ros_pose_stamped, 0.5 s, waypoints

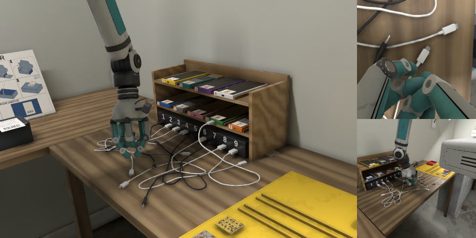R 468 50 47, -17 -31 -93, -70 71 -11, 11, tips 0 -13 146, -21 7 90, 7 10 147, 15 3 113, 9 -6 116. Base. Camera 165 -793 459, 45 83 -34, 86 -50 -7
pose: {position: {x: 0.4675, y: 0.0497, z: 0.0470}, orientation: {x: 0.362, y: -0.914, z: 0.117, w: 0.138}}
gripper: {position: 0.0107}
thumb: {thumb_x: 0.0000, thumb_y: -0.0126, thumb_z: 0.1460}
index: {index_x: -0.0213, index_y: 0.0066, index_z: 0.0901}
middle: {middle_x: 0.0075, middle_y: 0.0102, middle_z: 0.1472}
ring: {ring_x: 0.0145, ring_y: 0.0026, ring_z: 0.1134}
little: {little_x: 0.0085, little_y: -0.0056, little_z: 0.1160}
base: {forward: 0.0000, left: 0.0000, turn_left: 0.000}

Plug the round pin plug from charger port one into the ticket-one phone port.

pose: {position: {x: 0.5222, y: 0.0445, z: 0.0467}, orientation: {x: 0.521, y: -0.849, z: 0.081, w: 0.040}}
gripper: {position: 0.0113}
thumb: {thumb_x: 0.0000, thumb_y: -0.0126, thumb_z: 0.1457}
index: {index_x: -0.0201, index_y: 0.0068, index_z: 0.0932}
middle: {middle_x: 0.0077, middle_y: 0.0104, middle_z: 0.1473}
ring: {ring_x: 0.0113, ring_y: -0.0112, ring_z: 0.1005}
little: {little_x: 0.0154, little_y: 0.0047, little_z: 0.0994}
base: {forward: 0.0000, left: 0.0001, turn_left: 0.000}
